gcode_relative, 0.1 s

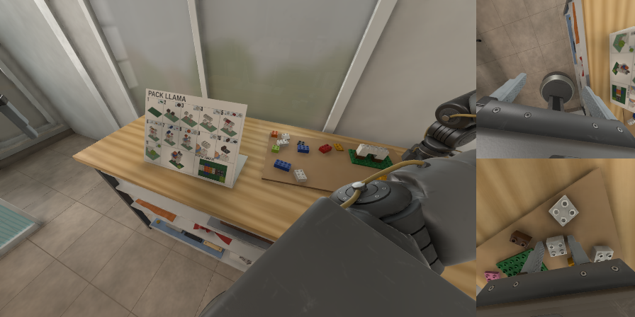R 27 -772 29, 1 0 -100, -34 94 0, 47. L 608 168 302, 0 0 -100, 0 -100 0, 110. Base. Head -39 43. Camera 114 -53 489, 57 -46 -68, -63 -78 0

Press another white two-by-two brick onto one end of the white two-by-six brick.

G4 P0
